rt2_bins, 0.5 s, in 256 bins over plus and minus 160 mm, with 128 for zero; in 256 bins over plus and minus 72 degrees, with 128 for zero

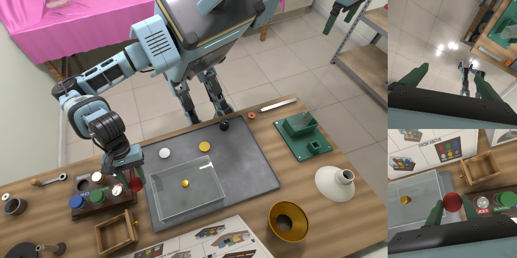R 436 -541 138, 45 -12 -88, -29 -96 -1, 44. L 395 366 282, 0 0 -100, 0 -100 0, 110. Base. Camera 733 -456 769, -47 24 -85, 55 83 -8

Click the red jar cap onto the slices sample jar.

0 100 82 117 127 128 128 183 128 128 128 128 128 128 0 128 128 128
